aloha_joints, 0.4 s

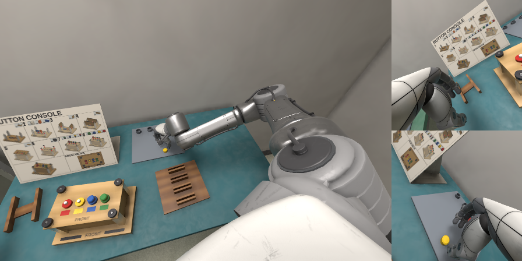R joints 44 59 -78 110 19 -54 79, 617 -239 871, 0 0 -100, 99 11 0, 46, tips 14 20 134, 26 82 135, 6 82 135, -11 43 71. L joints 14 75 -27 122 51 -55 34, 566 402 993, 0 0 -100, -97 26 0, 44, tips 14 -20 134, 25 -80 135, 6 -81 135, -10 -43 71. Torso joints 819. Base. Head -38 47. Camera 118 -48 1517, 53 -42 -73, -62 -79 0
[0.250, 1.302, -0.478, 2.133, 0.889, -0.953, 0.597, 0.42, 0.014, -0.020, 0.134, 0.025, -0.080, 0.135, 0.006, -0.081, 0.135, -0.010, -0.043, 0.071, 0.772, 1.027, -1.353, 1.922, 0.337, -0.935, 1.381, 0.44, 0.014, 0.020, 0.134, 0.026, 0.082, 0.135, 0.006, 0.082, 0.135, -0.011, 0.043, 0.071, 0.819, 0.000, 0.000, 0.000, -0.665, 0.821]

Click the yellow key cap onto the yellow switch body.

[0.250, 1.302, -0.478, 2.134, 0.888, -0.953, 0.597, 0.42, 0.014, -0.020, 0.134, 0.025, -0.080, 0.135, 0.006, -0.081, 0.135, -0.010, -0.043, 0.071, 0.734, 0.982, -1.357, 1.855, 0.294, -0.909, 1.380, 0.34, 0.014, 0.024, 0.134, 0.026, 0.075, 0.135, 0.006, 0.075, 0.135, -0.011, 0.043, 0.071, 0.819, 0.000, 0.000, 0.000, -0.662, 0.821]
